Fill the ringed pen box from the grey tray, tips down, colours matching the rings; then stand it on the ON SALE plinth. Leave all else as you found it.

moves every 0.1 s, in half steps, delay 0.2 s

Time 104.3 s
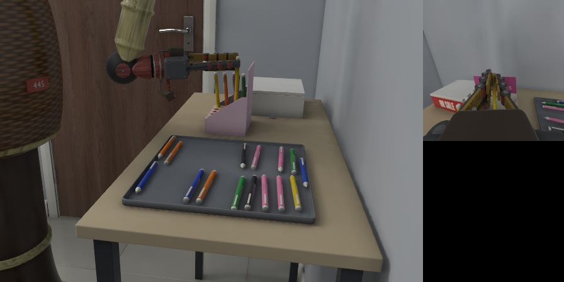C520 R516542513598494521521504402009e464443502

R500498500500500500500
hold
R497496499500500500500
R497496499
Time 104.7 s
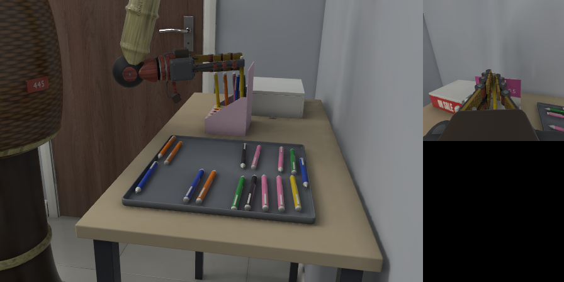C520 R518542515597493521522503402009e465443503

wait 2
R502502499
R505510497
R504518498
R502526499
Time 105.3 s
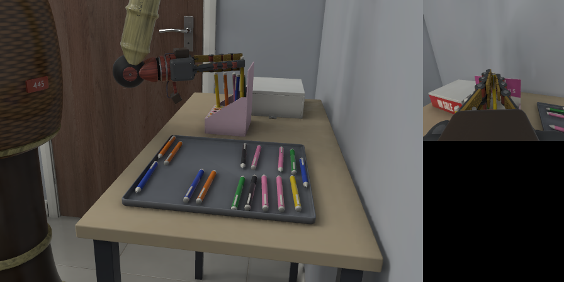C520 R519543515597493522522503402009e465445502

R501532502
R502536504497500504500
R505532504494500510500
R507524505493500513500
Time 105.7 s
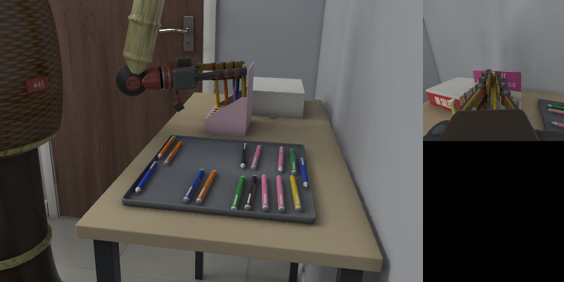C520 R520550515597493522522503402009e465451503

R505512504494500510500
R498502501
hold
hold
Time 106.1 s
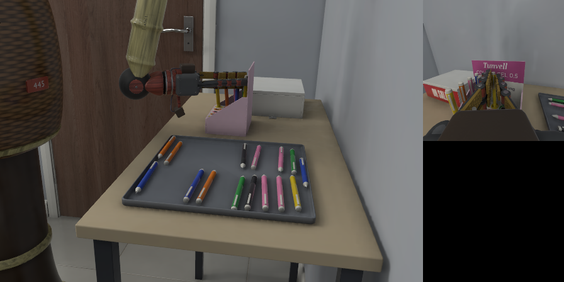C520 R522555516598501522522500402009e466450503

hold
R497496499500500500510
R497496499500500500505
hold
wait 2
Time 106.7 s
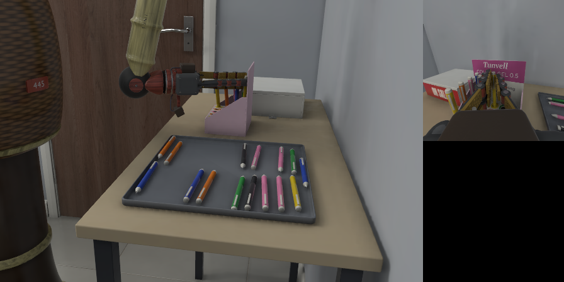C520 R522555516598501522522500402009e466450503

hold
R495496498
R483496493
R469498484503502501500
